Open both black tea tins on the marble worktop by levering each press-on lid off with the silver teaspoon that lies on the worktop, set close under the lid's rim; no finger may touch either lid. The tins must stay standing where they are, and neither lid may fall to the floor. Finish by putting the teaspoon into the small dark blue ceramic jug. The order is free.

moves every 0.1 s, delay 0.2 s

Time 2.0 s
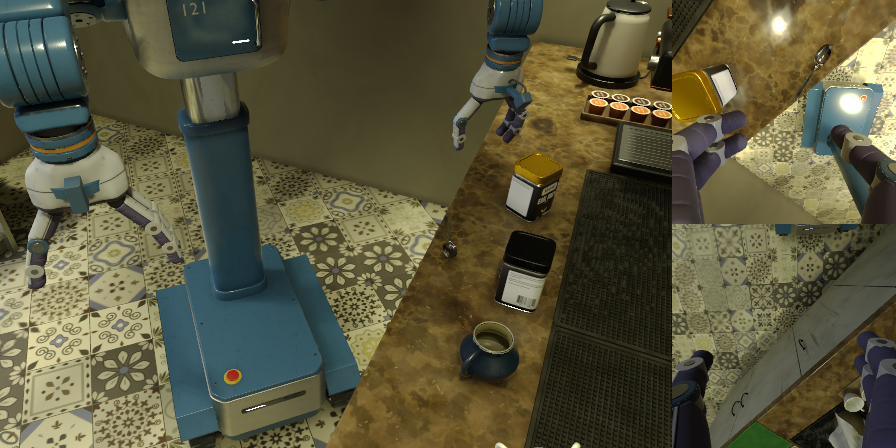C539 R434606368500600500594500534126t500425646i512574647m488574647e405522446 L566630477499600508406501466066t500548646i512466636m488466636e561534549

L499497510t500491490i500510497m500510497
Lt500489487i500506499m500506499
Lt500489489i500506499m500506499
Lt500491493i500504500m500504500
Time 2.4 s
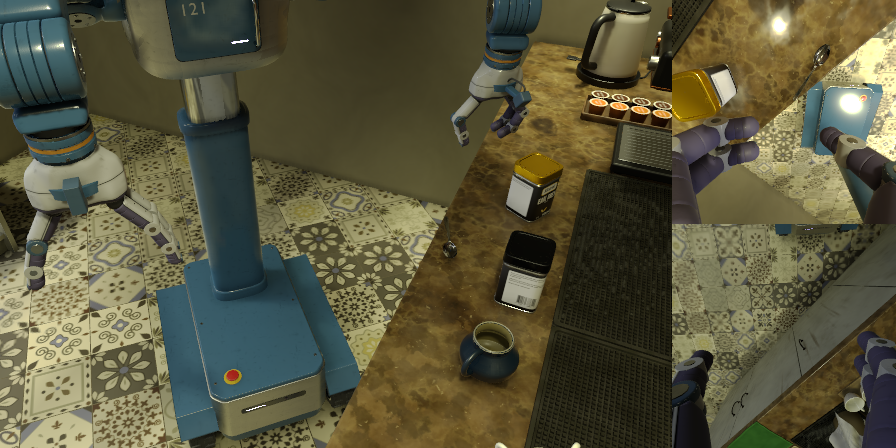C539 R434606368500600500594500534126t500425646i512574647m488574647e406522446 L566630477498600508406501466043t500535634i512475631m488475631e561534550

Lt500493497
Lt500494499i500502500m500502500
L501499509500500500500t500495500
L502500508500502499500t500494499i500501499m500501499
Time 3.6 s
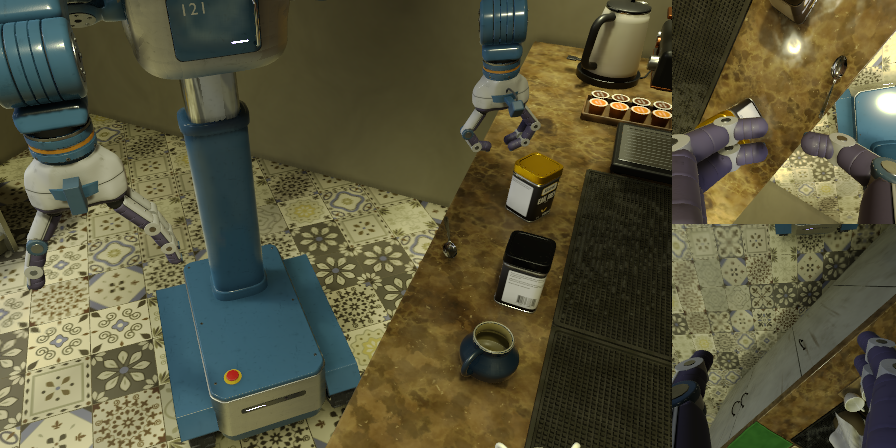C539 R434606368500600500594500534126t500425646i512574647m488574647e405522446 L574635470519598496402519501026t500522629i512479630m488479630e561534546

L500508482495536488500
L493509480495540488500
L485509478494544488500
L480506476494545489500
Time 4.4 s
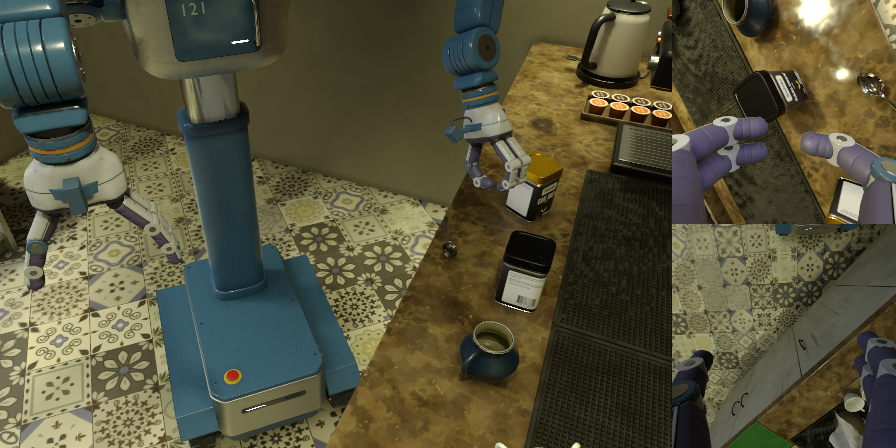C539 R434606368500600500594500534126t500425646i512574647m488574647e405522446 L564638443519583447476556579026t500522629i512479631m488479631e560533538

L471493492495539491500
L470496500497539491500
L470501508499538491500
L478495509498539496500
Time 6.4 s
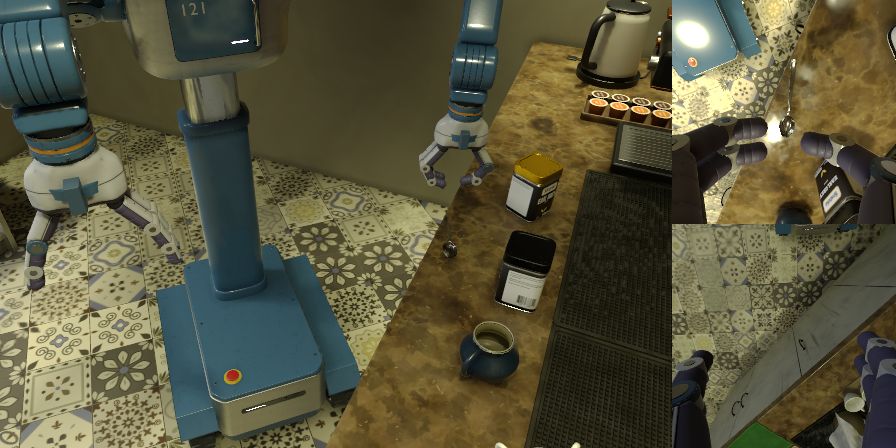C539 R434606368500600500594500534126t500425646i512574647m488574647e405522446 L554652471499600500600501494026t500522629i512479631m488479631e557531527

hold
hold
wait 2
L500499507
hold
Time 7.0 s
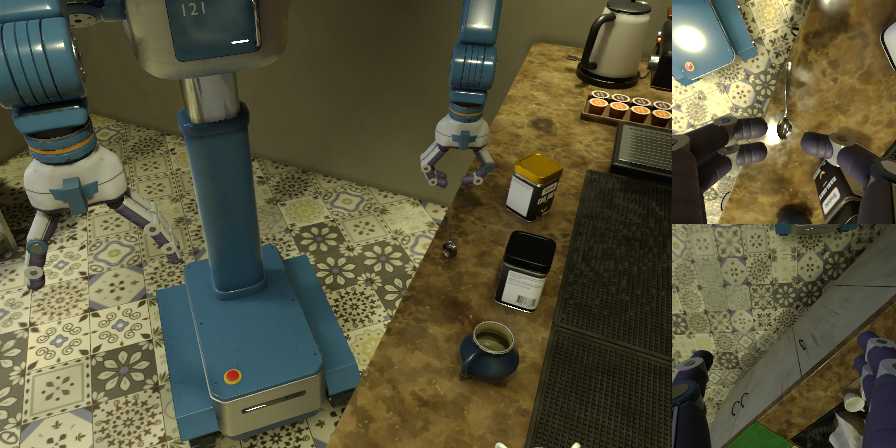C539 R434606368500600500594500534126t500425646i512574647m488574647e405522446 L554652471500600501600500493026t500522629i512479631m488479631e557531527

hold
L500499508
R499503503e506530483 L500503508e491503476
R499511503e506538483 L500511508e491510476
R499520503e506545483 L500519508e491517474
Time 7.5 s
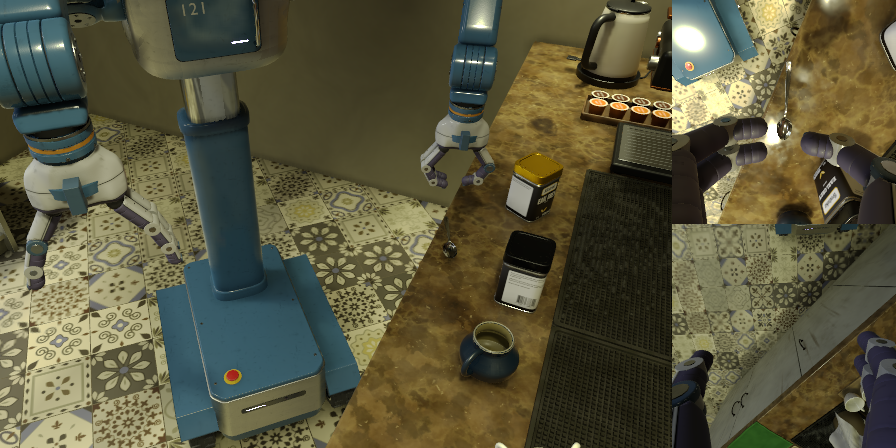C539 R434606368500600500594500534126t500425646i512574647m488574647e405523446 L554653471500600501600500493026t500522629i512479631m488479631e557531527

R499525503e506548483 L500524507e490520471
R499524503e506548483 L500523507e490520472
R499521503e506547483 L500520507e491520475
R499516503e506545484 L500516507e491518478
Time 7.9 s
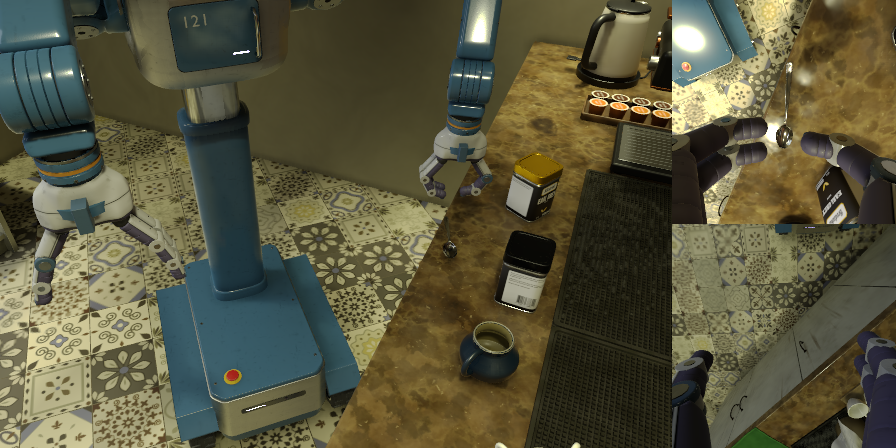C539 R434617368500600500594500534126t500425646i512574647m488574647e406532445 L554663471499600501600501493026t500522629i512479631m488479631e557540525

R499512503e505544485 L500512507e491516481
Re505536485 L500504507e491508481
hold
hold
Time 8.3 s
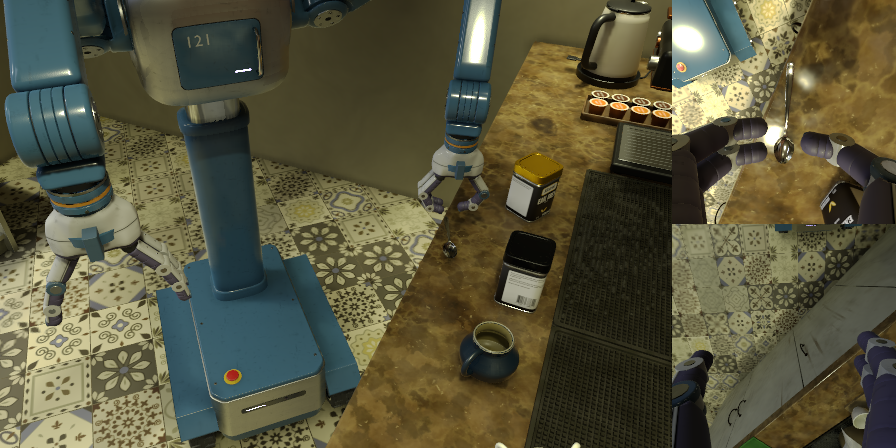C539 R434622368500600500594500534126t500425646i512574647m488574647e406539445 L554668471500600500600500493026t500522629i512479631m488479631e557547527

hold
hold
R499500503 L500504506499500501500
L500510505497501502500
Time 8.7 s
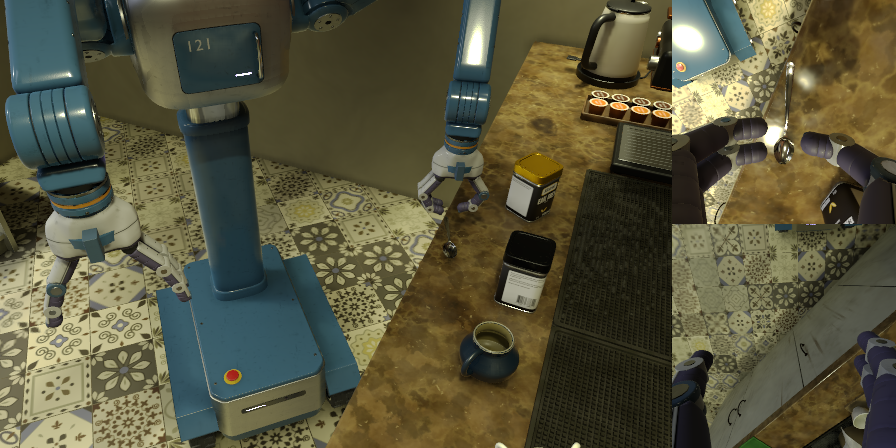C539 R434622368500600500594500534126t500425646i512574647m488574647e406539445 L554668471499600500600501493026t500522629i512479631m488479631e557547527

L500515504495501503500
L500518503493501504500
L500520503493501504500
L500520503494502503500
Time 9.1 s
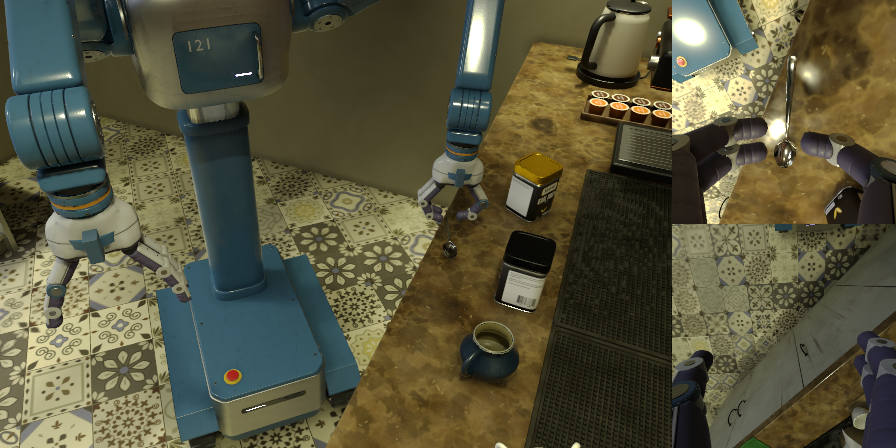C539 R434622368500600500594500534126t500425646i512574647m488574647e406539445 L554675469495600493600504491026t500522629i512479631m488479631e560552527

L499517505496502502500
L498513506
L498509508
L498506508
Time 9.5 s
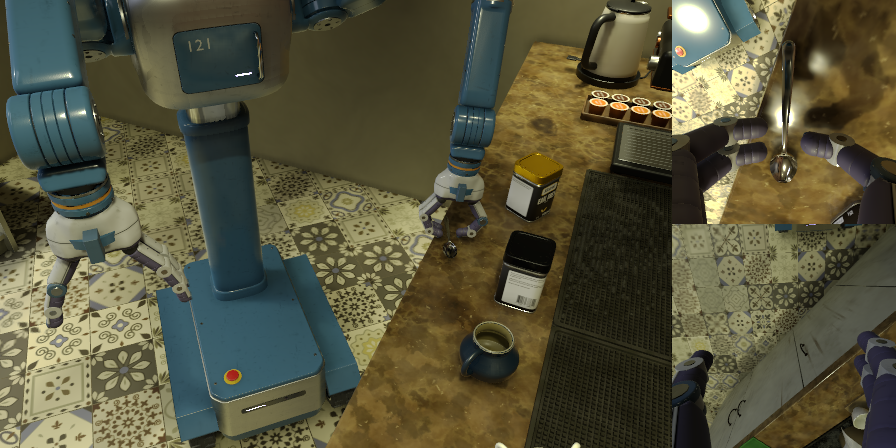C539 R434622368500600500594500534126t500425646i512574647m488574647e406539445 L555684467492599487599507489026t500522629i512479631m488479631e561557523

hold
L497501509t500500501
L498501509500502500500t500500502
hold
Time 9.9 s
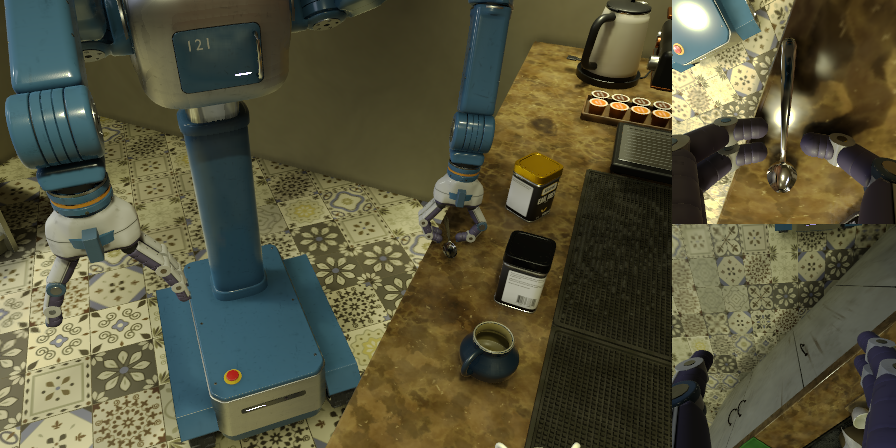C539 R434622368500600500594500534126t500425646i512574647m488574647e406539445 L555685467492599487599507490026t500522628i512479630m488479631e561557521

hold
L498499509t500496502i500504501m500505500
hold
L498499510t500496501i500505500m500505500
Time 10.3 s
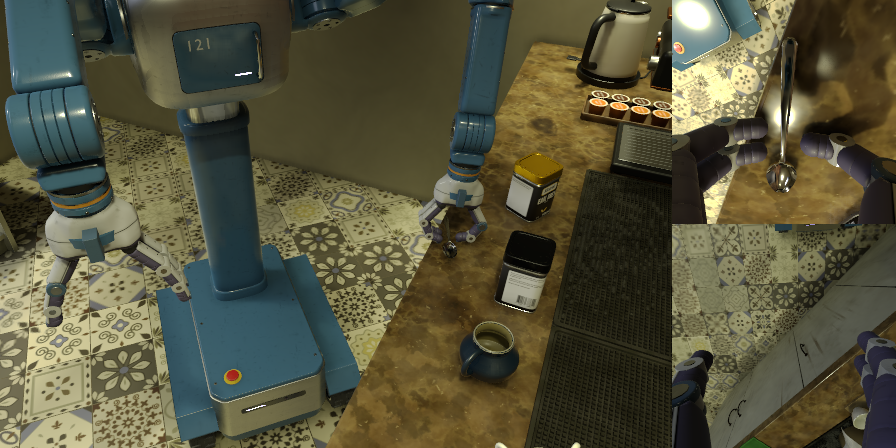C539 R434622368500600500594500534126t500425646i512574647m488574647e406539445 L555684467491599487599508491025t500521629i512480630m488480631e561557522

Lt500497501i500505500m500505500
R499499503 L498499510i500505500m500505500
Lt500498500i500505500m500505500
Lt500497500i500505500m500505500
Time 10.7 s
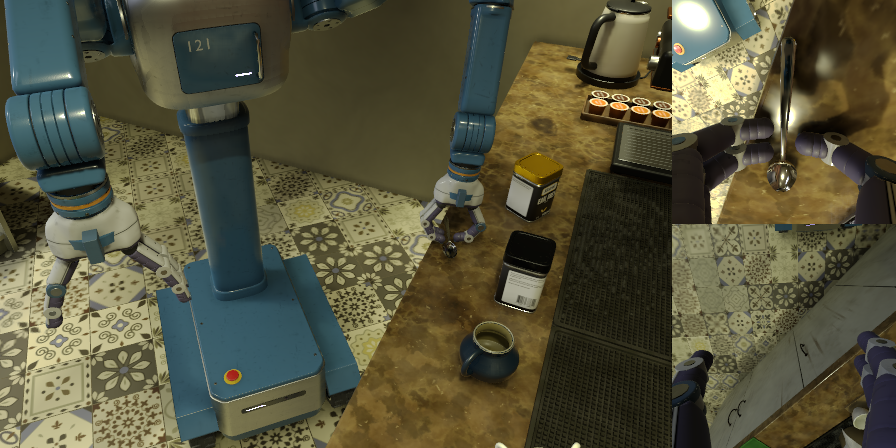C539 R434622368500600500594500534126t500425646i512574647m488574647e406539445 L555684467491599487599507490014t500517629i512485630m488486631e561557522

Lt500497500i500505500m500505500
Lt500496501i500504501m500505500
Lt500496501i500504501m500505500
Lt500496501i500504501m500505500
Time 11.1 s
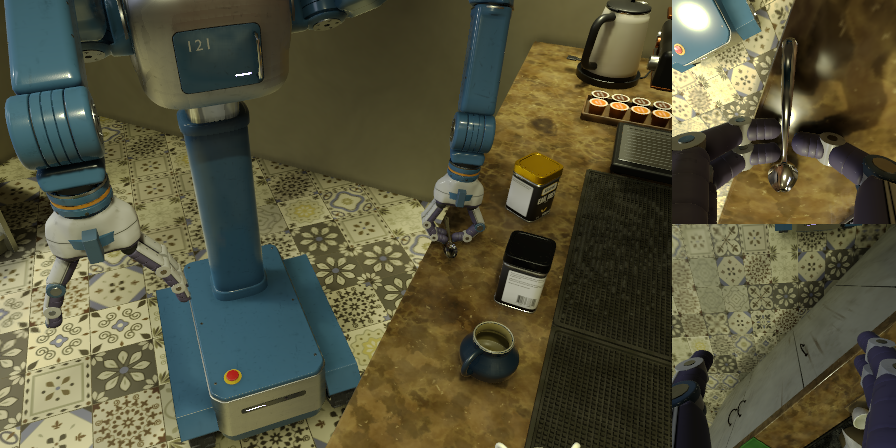C539 R434622368500600500594500534126t500425646i512574647m488574647e406539445 L555684467491599487599507489005t500513629i512491630m488492631e561557522

Lt500501500i500500501m500501499
L498499509t500499499i500501500m500501499
hold
L498496509t500497499i500501500m500502499
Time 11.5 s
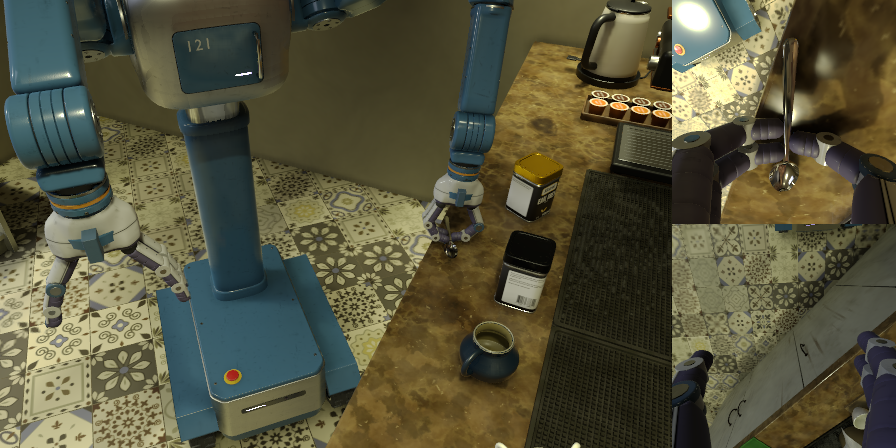C539 R434622368500600500594500534126t500425646i512574647m488574647e406539445 L555684467491599487599507489003t500513629i512492630m488493631e561557522

L498492509
L498488509
L498486509
L499480509500500500500
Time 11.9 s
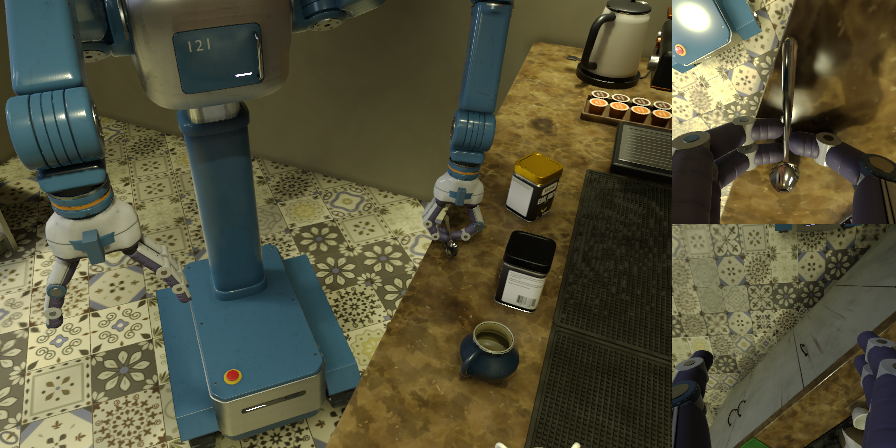C539 R434622368500600500594500534126t500425646i512574647m488574647e406539445 L554682467491599487599508489003t500512629i512492631m488493631e561556524

L499474509
L499466509
L499459510501500499500
L499453510
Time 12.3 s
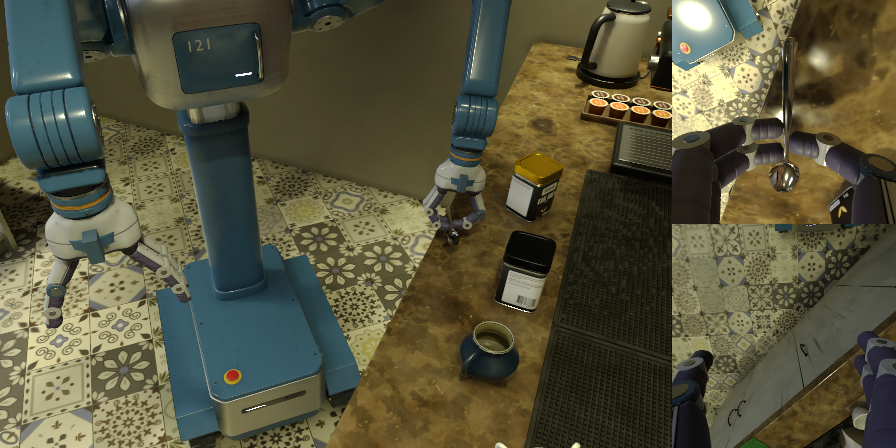C539 R434622368500600500594500534126t500425646i512574647m488574647e406539445 L555673467491599487599507489003t500512629i512492631m488493631e562554534

L500451508i500502498
L504456501501502501500
L508465493501504500500
L515477481500506499500
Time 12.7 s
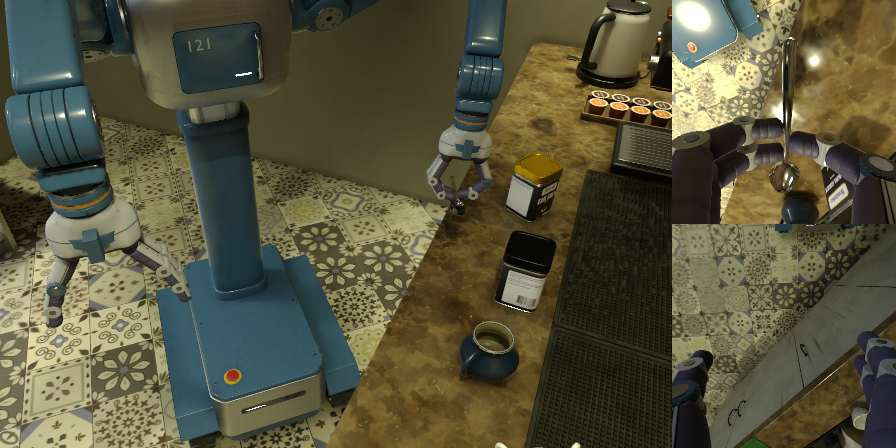C539 R434622368500600500594500534126t500425646i512574647m488574647e406539445 L555654466492599487599506488002t500512629i512492630m488493631e561551546

L520488470500508498500
L523495462499509498500
L524498459499510498500
L524500459498510497500
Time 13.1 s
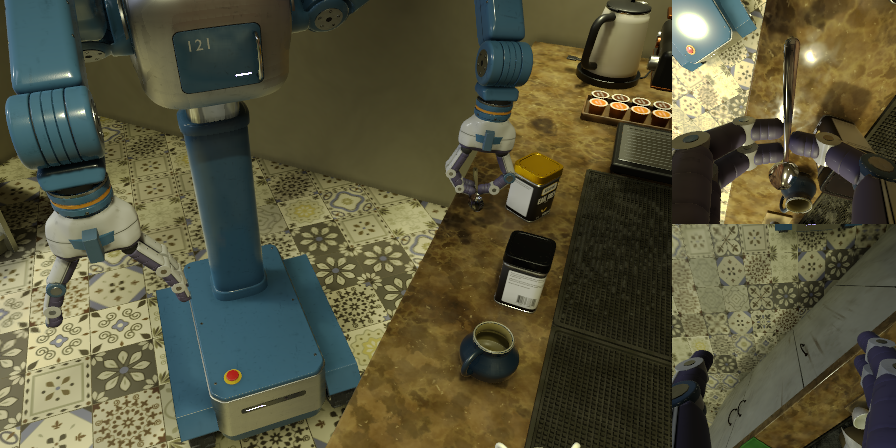C539 R434622368500600500594500534126t500425646i512574647m488574647e406538446 L563647453493599488597504478002t500512629i512492630m488493631e551539527

L523501460498510497500
L518505468498509498500
L514508476499507499500
L508507489499503499500
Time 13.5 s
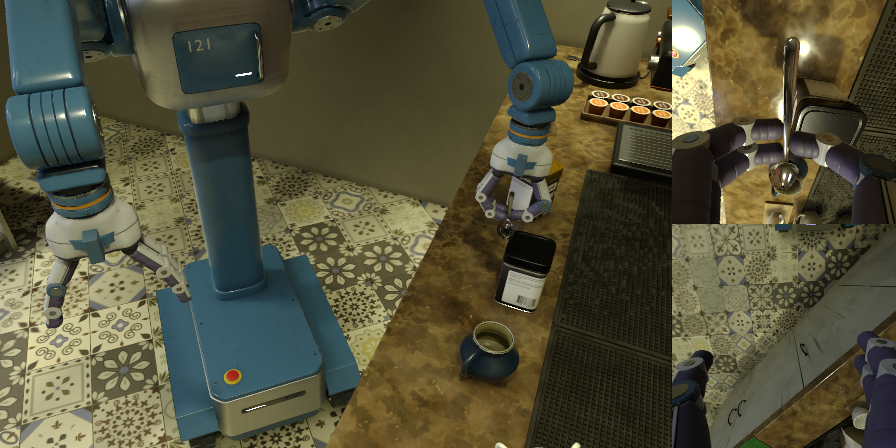C539 R434622368500600500594500534126t500425646i512574647m488574647e405538446 L573648435494599488593501463002t500512629i512492630m488493631e545543506

hold
hold
hold
hold
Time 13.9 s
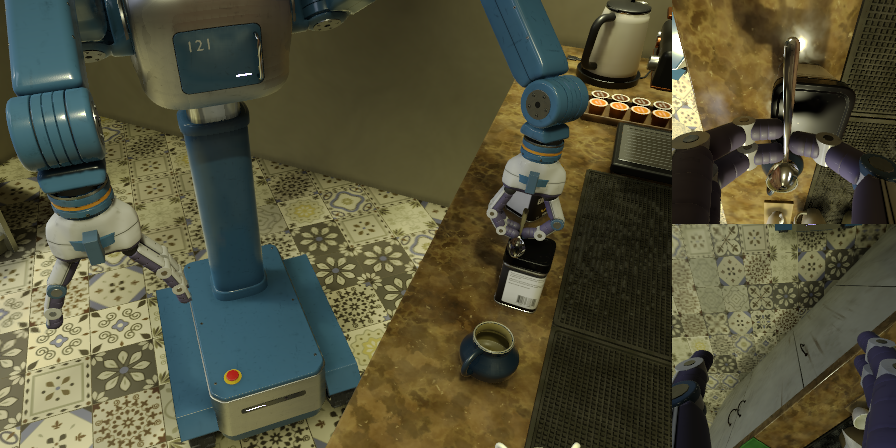C539 R434622368500600500594500534126t500425646i512574647m488574647e406539445 L575650431494599487592500460002t500512629i512492630m488493631e544546502

hold
L501499504
hold
L501499505
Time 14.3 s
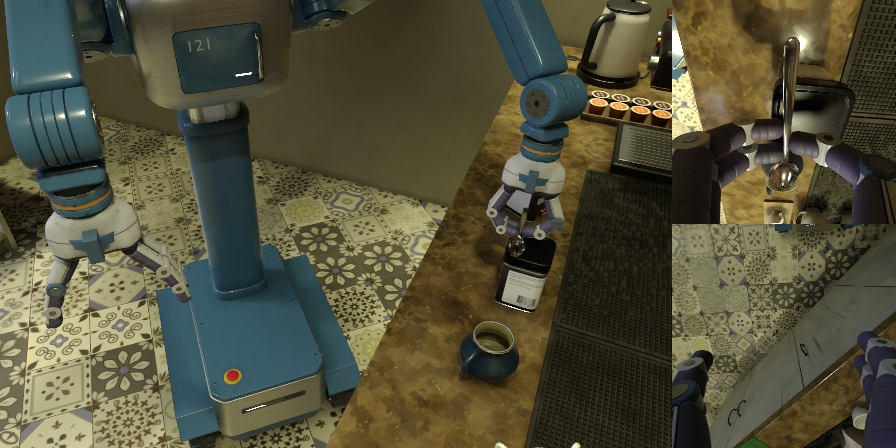C539 R434622368500600500594500534126t500425646i512574647m488574647e406539445 L575651431495599487592500461002t500512629i512492630m488493631e544545502

hold
Li500501500
hold
hold
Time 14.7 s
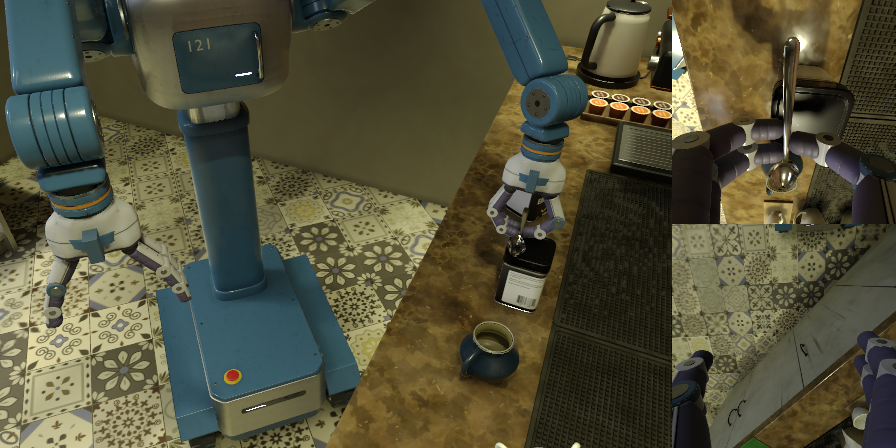C539 R434622368500600500594500534126t500425646i512574647m488574647e406539445 L575651431495599487592500461002t500512629i512492630m488493631e544546502

L501501504500501500500
L501503504
L502505504500501499500
L502506504500502499500
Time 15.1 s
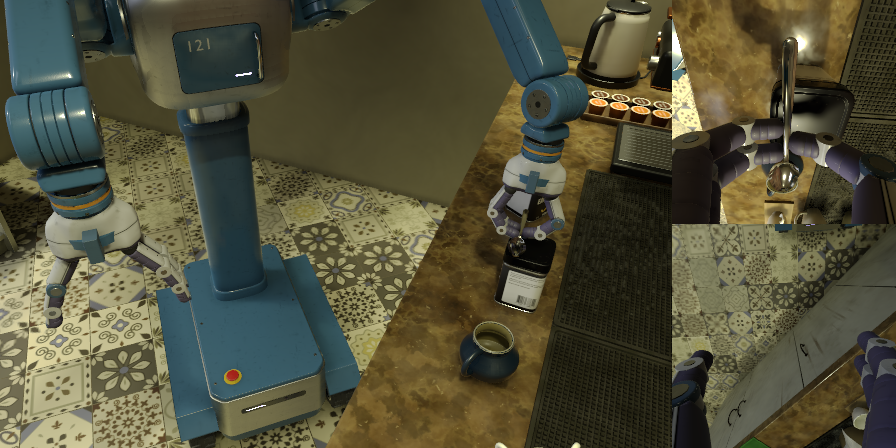C539 R434622368500600500594500534126t500425646i512574647m488574647e406539445 L575652431494599487591500459002t500512629i512492630m488493631e545546502

L502506505500502500500
L502504505500502500500
hold
L500499504
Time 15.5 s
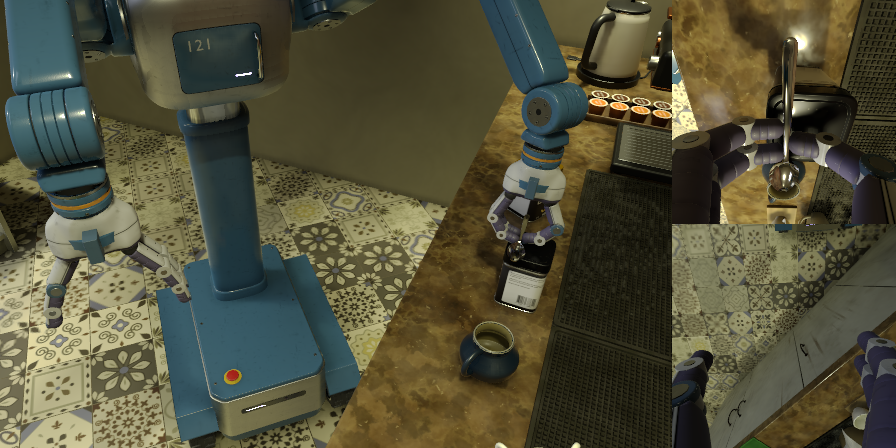C539 R434622368500600500594500534126t500425646i512574647m488574647e406539445 L576655432494599487590500456002t500512629i512492630m488493631e545548501

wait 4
L500498504
hold
hold
L500498504
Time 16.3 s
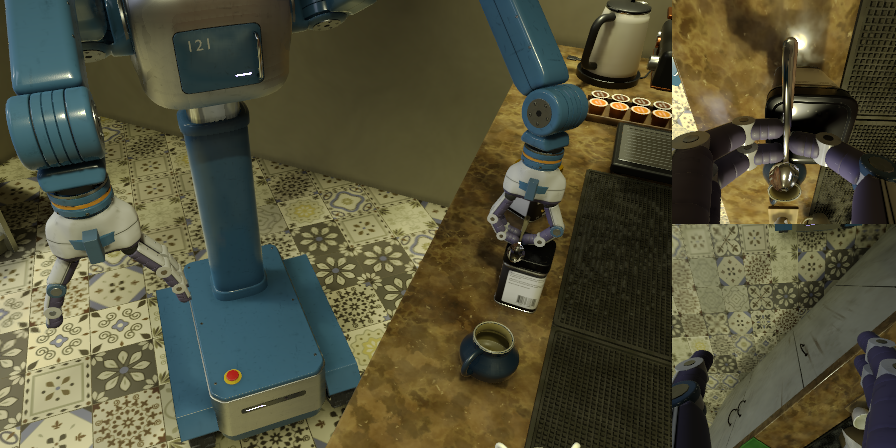C539 R434622368500600500594500534126t500425646i512574647m488574647e406539445 L576654432494599487590500456002t500512629i512492630m488493631e545548501

hold
Lt500499499
Lt500499500i500501500m500501500
Lt500501500i500499500m500499500
Lt500503500i500497500m500497500
Lt500505500i500494500m500494500
Lt500512500i500488500m500485499
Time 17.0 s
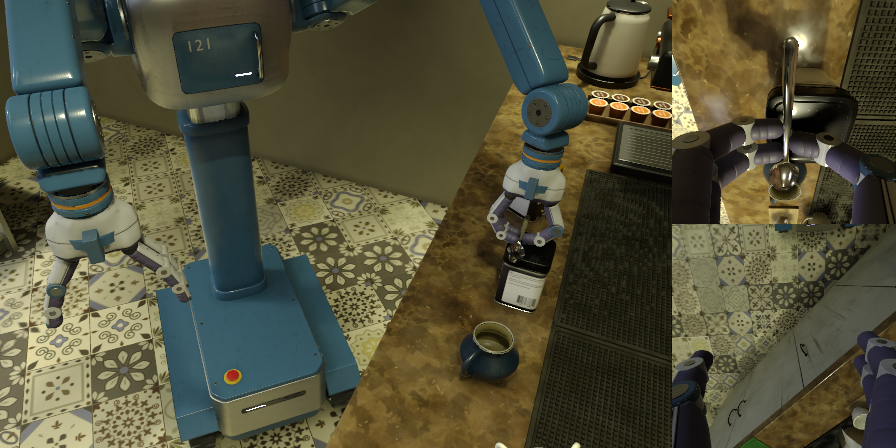C539 R434622368500600500594500534126t500425646i512574647m488574647e406539445 L576654432494599487590500456004t500513630i512491631m488493631e545548501

Lt500508500m500488500
Lt500504500
Li500497500m500497500
hold
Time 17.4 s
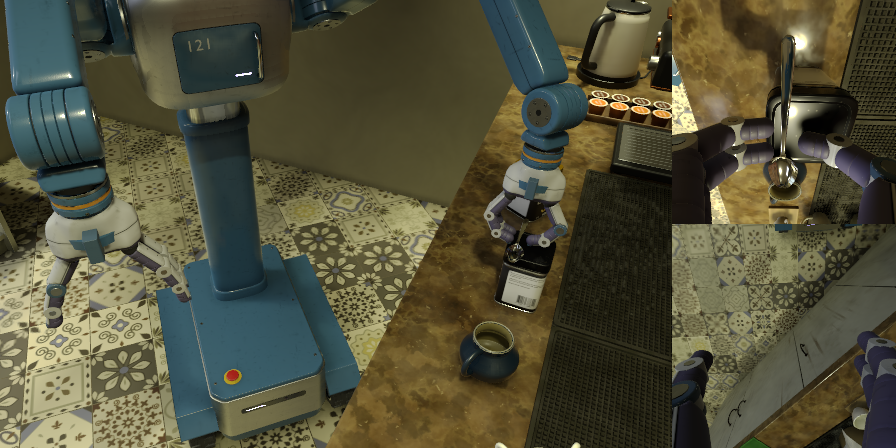C539 R434622368500600500594500534126t500425646i512574647m488574647e406539445 L576654432494599487590500456025t500523630i512481630m488481631e545548501

hold
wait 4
L500495504
L500490504
L500486504
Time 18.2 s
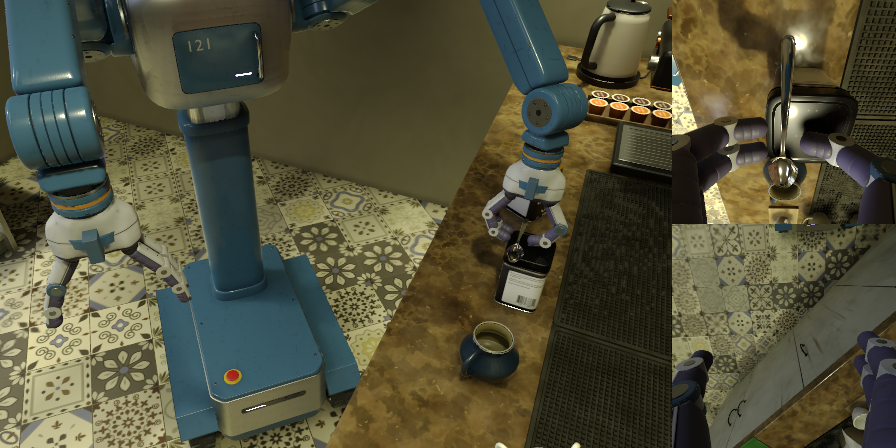C539 R434622368500600500594500534126t500425646i512574647m488574647e406539445 L576653432494599487590500456026t500522630i512479631m488479631e545548502

L500483504
L500483504
L500485504501499500500
hold
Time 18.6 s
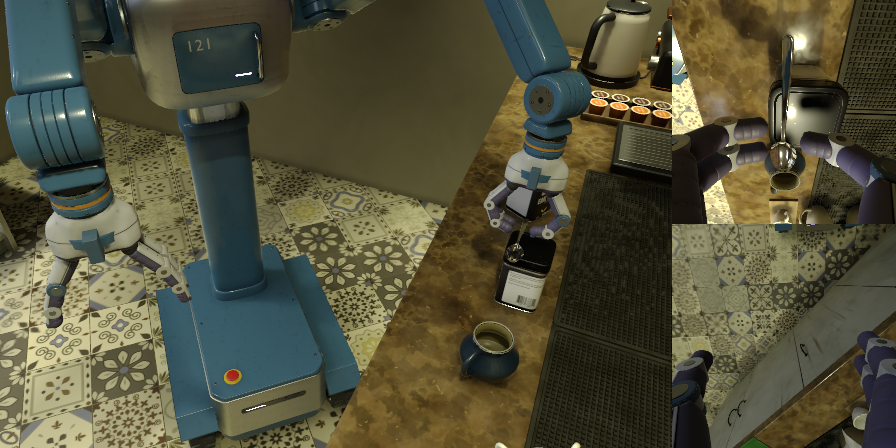C539 R434622368500600500594500534126t500425646i512574647m488574647e406539445 L575647432494599487590500456026t500522630i512479631m488479631e544545504

L501496503
hold
L500499504
L499498505500500499500t500505500i500495500m500495500
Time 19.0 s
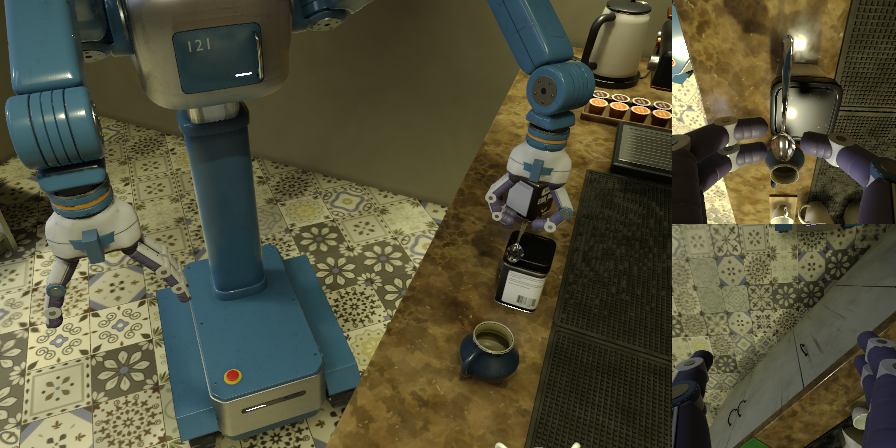C539 R434622368500600500594500534126t500425646i512574647m488574647e406539445 L576646431494599487590500456026t500522630i512479631m488479631e544544504

L493495507500501498500t500513504i500483508m500483508
L488492509501503496500t500519512i500473516m500473516
L486493509503507491500t500529515i500470514m500471514
L488497509505511485500t500524511m500480508
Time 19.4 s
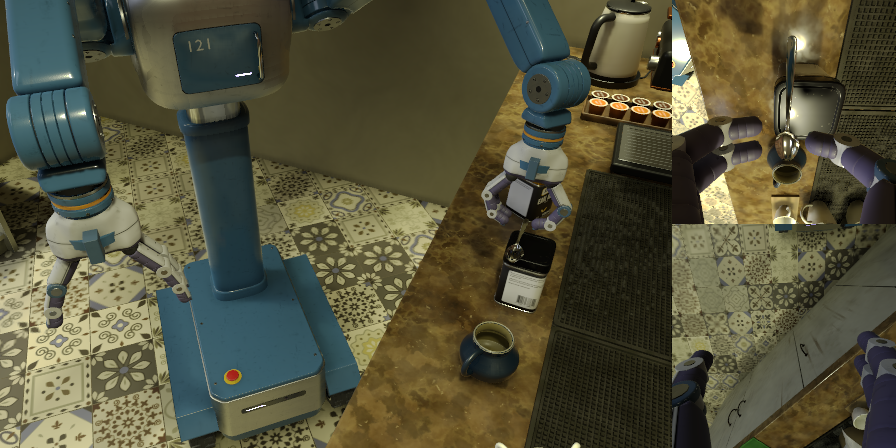C539 R434622368500600500594500534126t500425646i512574647m488574647e406539445 L573644433498599488588496453060t500536637i512459642m488459642e543541506

L490501507507515479500t500515505i500490502m500490502
L492504505508518475500
L492505505508520473500
L492506506508520473500t500501500
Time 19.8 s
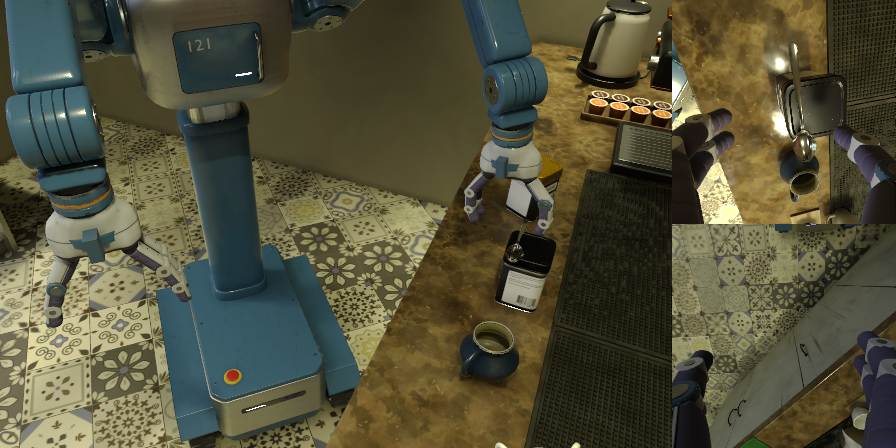C539 R434622368500600500594500534126t500425646i512574647m488574647e406539445 L569645434522597495574480436094t500556646i512445646m488445647e533535501

L493506506508520473500t500501500
L493506506508520473500
L493506506508520474500
L493507505508520474500
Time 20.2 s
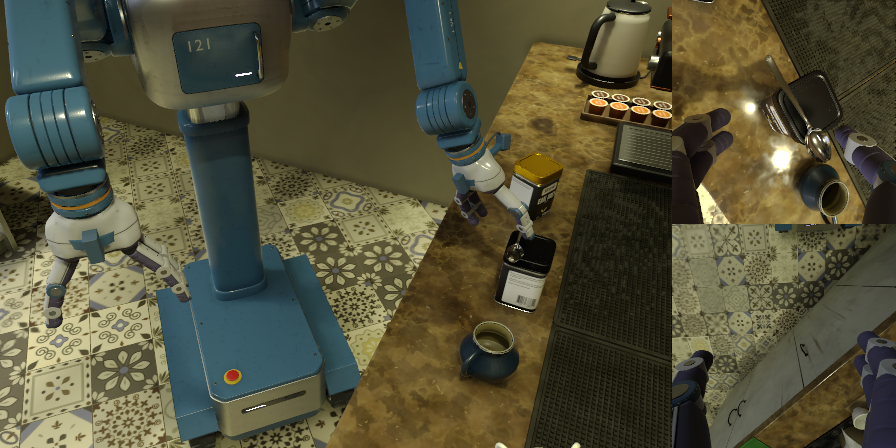C539 R434622368500600500594500534126t500425646i512574647m488574647e406539445 L567647436556582494540466415095t500557646i512444646m488445647e517534491

L494507505508520474500
L494507506507521473500
L494507506507520473500
L493508505507520473500
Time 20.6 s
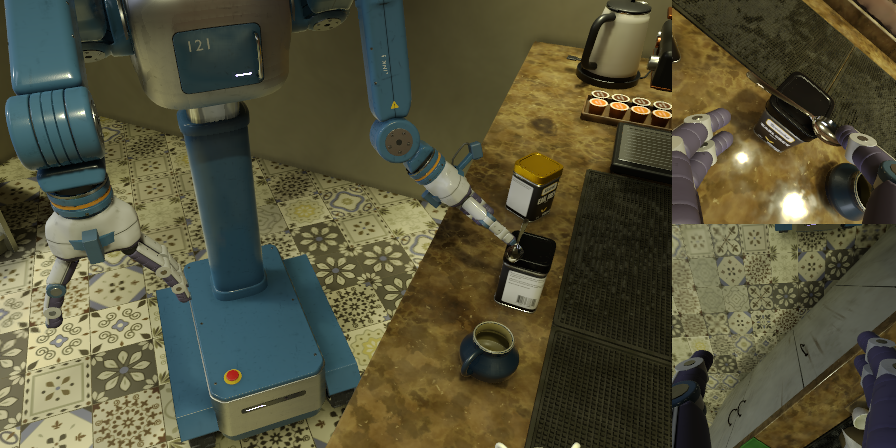C539 R434622368500600500594500534126t500425646i512574647m488574647e406539445 L565650437580558482501469405095t500557646i512444646m488445647e504540480

L494512504507519474500
L496516504505516475500
L498518504502511479500
L500518503500507484500
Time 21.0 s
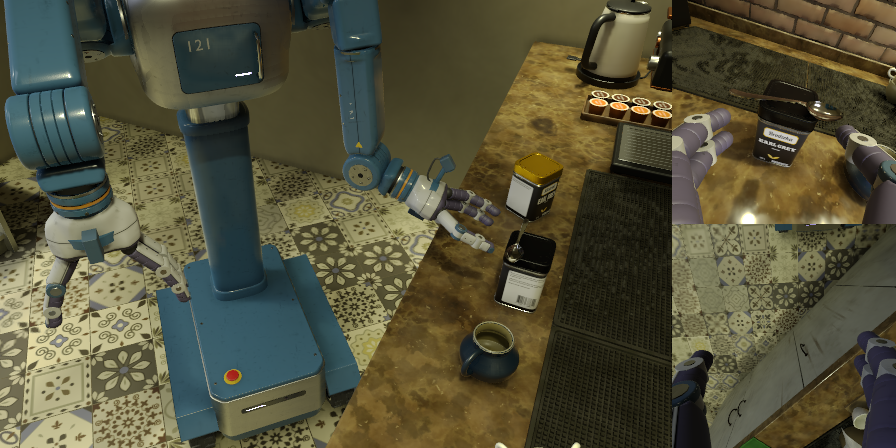C539 R434622368500600500594500534126t500425646i512574647m488574647e406539445 L563655438589528463466486407095t500557646i512444646m488445647e502557471

L500518502498504488500
L501517502497501492500
L500510502498500496500
hold
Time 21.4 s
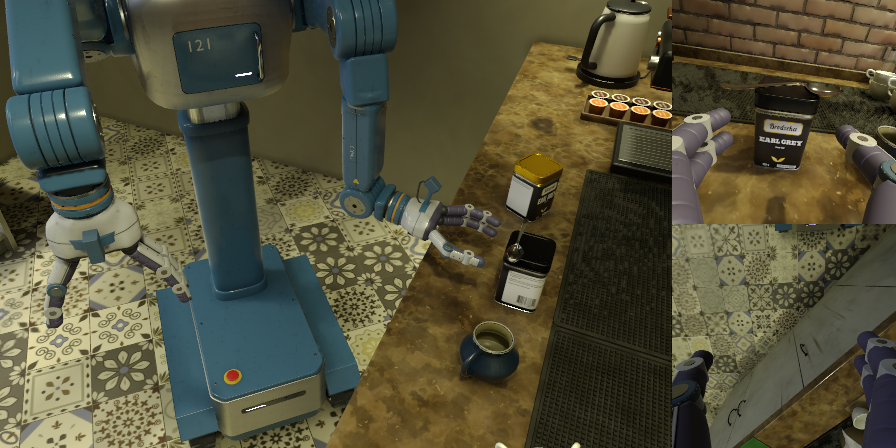C539 R434622368500600500594500534126t500425646i512574647m488574647e405538445 L563662438590511457458491410095t500557646i512444646m488445647e507574467

hold
hold
hold
L506499497
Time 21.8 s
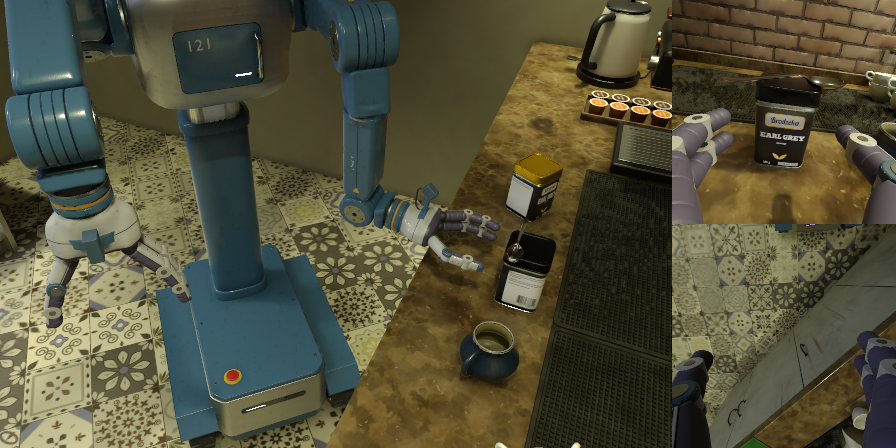C539 R434622368500600500594500534126t500425646i512574647m488574647e406539445 L563663438590510457457491410095t500557646i512444646m488445647e507575466

L512499494
L518499493
L521499492
L524499491
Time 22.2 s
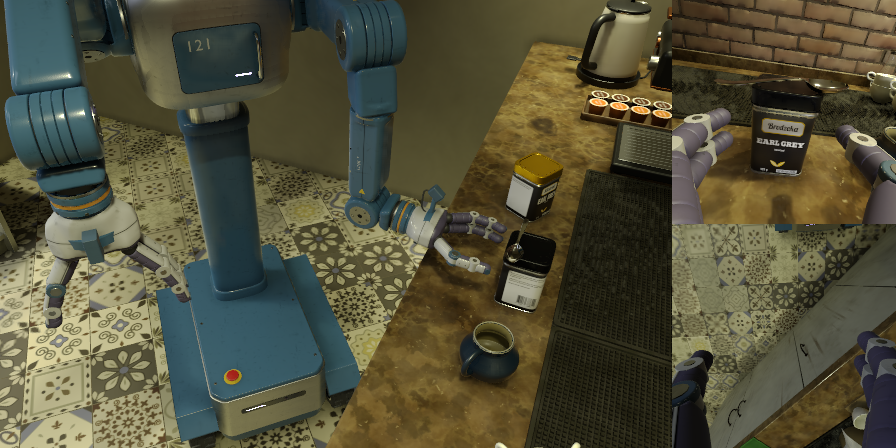C539 R434622368500600500594500534126t500425646i512574647m488574647e406539445 L568663435590510457458491410095t500557646i512444646m488445647e512575468

L525499491
L522499493
L518499495
L513499496
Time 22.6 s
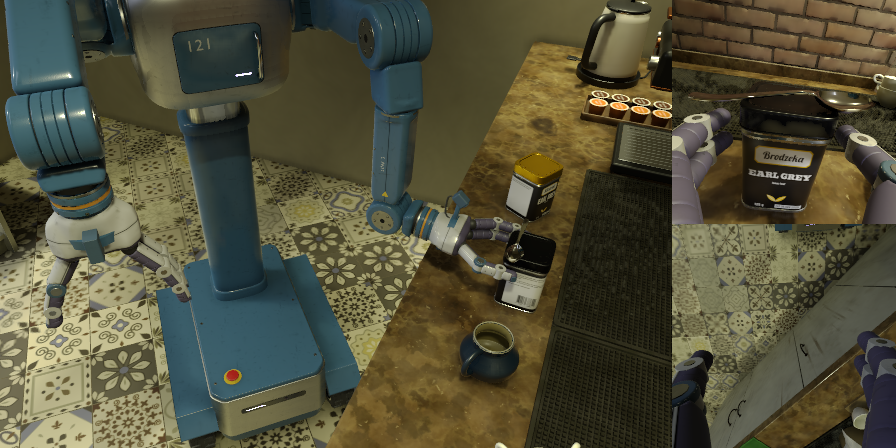C539 R434622368500600500594500534126t500425646i512574647m488574647e406539445 L579663431590510457458491410095t500557646i512444646m488445647e520576471

L509498497
L505496500
L502493501
L500492502
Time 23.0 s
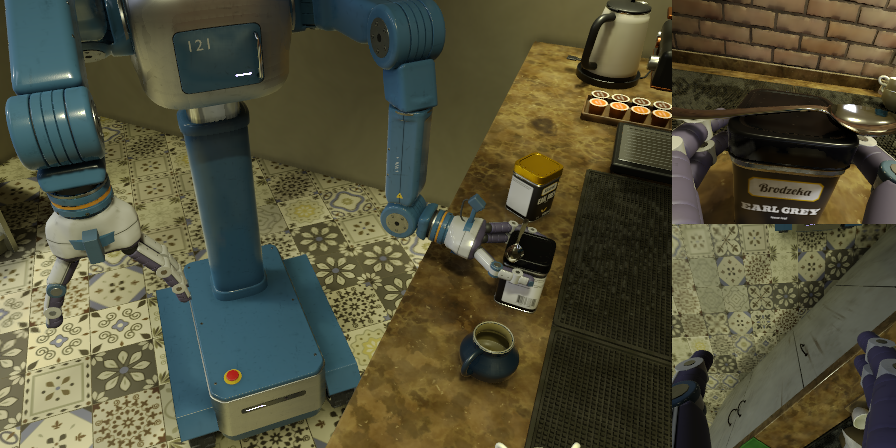C539 R434622368500600500594500534126t500425646i512574647m488574647e406539445 L582662429590510457458491410095t500557646i512444646m488445647e524576472

L499491502
L499491502
L499491502
L500493502
